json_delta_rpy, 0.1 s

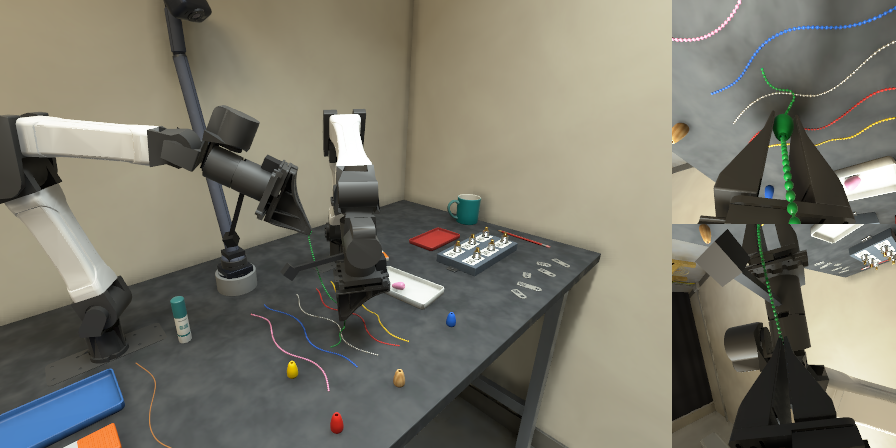R 290 20 237, 57 69 -46, -77 64 1, 3. L 331 69 59, 5 7 -100, -81 59 0, 19. Camera 786 -318 476, -72 60 -36, 64 76 -2

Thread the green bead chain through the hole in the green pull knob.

{"right": {"position": {"x": -22.9, "y": -4.5, "z": -27.2}, "rotation": {"roll": -3.0, "pitch": 1.9, "yaw": 2.1}, "grip": 0.02}, "left": {"position": {"x": -3.9, "y": 2.3, "z": -8.4}, "rotation": {"roll": 4.4, "pitch": -3.1, "yaw": -1.3}, "grip": 0.23}}
